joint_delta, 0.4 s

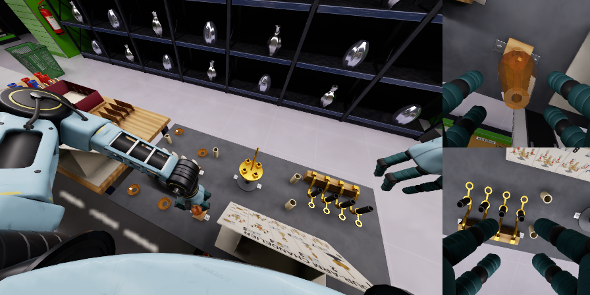R joints -1 81 24 126 -84 114 125, 340 -374 400, 0 0 -100, 0 100 0, 30, tips 19 -23 131, 19 23 131, -19 23 131, -19 -23 131. L joints 96 41 -128 135 -113 63 14, 282 134 164, -1 1 -100, 11 -99 -1, 54, tips 19 34 131, 19 -37 131, -19 -37 131, -19 35 131. Torso joints 819. Base. Head 9 53. Camera 127 10 732, 60 9 -80, 15 -99 0

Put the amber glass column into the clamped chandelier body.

R499496500501496501500499t500500500i500500500m500500500r500500500 L378492514430405491496494t500499500i500504500m500504500r500498500 T502 B500500500
